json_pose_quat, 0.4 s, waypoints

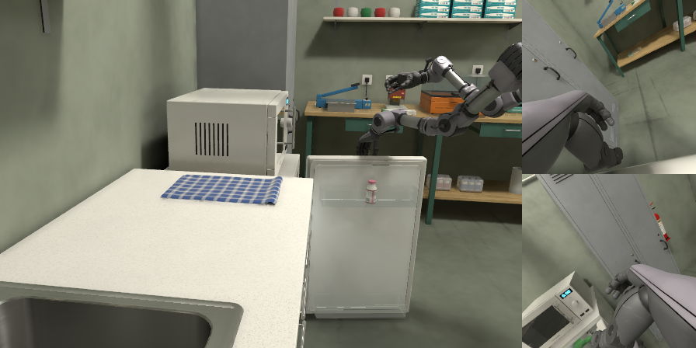R 674 77 1163, -16 93 -34, 99 17 0, 64, tips 15 7 124, 24 86 126, 5 86 125, -14 86 122, -36 87 109. L 691 182 825, 0 0 -100, -96 27 0, 38, tips 15 -20 124, 23 -73 126, 5 -74 126, -13 -74 122, -34 -74 110. Base. Camera -765 1773 1333, 80 -53 -28, -55 -83 2
{"right": {"position": [0.674, 0.077, 1.163], "rotation": [0.438, -0.529, -0.626, -0.370], "gripper": 0.064, "thumb": [0.015, 0.007, 0.124], "index": [0.024, 0.086, 0.126], "middle": [0.005, 0.086, 0.125], "ring": [-0.014, 0.086, 0.122], "little": [-0.036, 0.087, 0.109]}, "left": {"position": [0.691, 0.182, 0.825], "rotation": [0.001, 0.605, -0.796, 0.000], "gripper": 0.038, "thumb": [0.015, -0.020, 0.124], "index": [0.023, -0.073, 0.126], "middle": [0.005, -0.074, 0.126], "ring": [-0.013, -0.074, 0.122], "little": [-0.034, -0.074, 0.110]}, "base": [0.000, 0.000, 0.000]}

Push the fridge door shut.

{"right": {"thumb": [0.015, 0.008, 0.124], "ring": [-0.015, 0.086, 0.122]}, "left": {"position": [0.687, 0.183, 0.824], "rotation": [0.000, 0.606, -0.796, 0.000], "middle": [0.005, -0.073, 0.126], "ring": [-0.014, -0.074, 0.122], "little": [-0.033, -0.075, 0.109]}}
